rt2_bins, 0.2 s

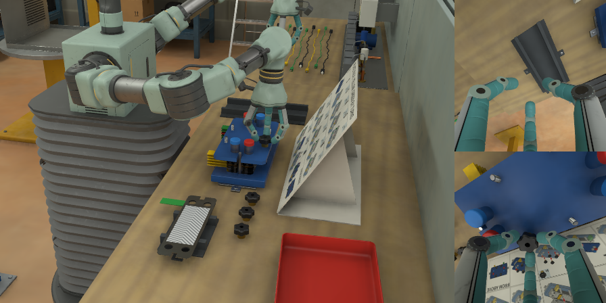R 513 -170 107, -3 -5 -100, 82 57 -5, 33, tips 0 -28 146, 17 10 147, -22 13 147. L 492 266 237, 0 0 -100, 0 -100 0, 44, tips 0 30 147, 26 -15 146, -26 -15 146. Base. Camera 684 -1395 692, -19 87 -46, 97 22 1

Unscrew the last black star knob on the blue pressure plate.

0 128 128 128 131 130 200 255 128 141 123 113 119 118 145 118 118 128 128 128 128 128 128 176 128 128 128 128 128 128 128 128 128 128 128 128
